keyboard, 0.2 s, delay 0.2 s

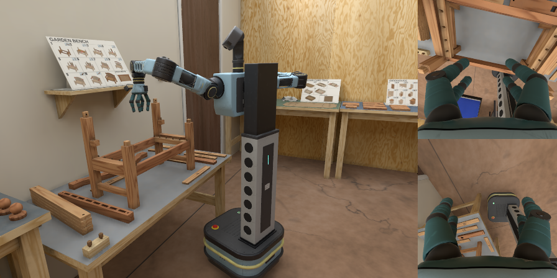R 379 290 1975, 0 100 0, 70 0 -71, 112, tips 19 -66 131, 19 66 131, -19 66 131, -19 -66 131. L -372 220 1413, 1 99 -11, 31 10 95, 59, tips 19 38 131, 19 -38 131, -19 -38 131, -19 38 131. Base. Camera 648, -1 27 96, 100 3 0

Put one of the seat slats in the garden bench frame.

B -23 29 -1.8
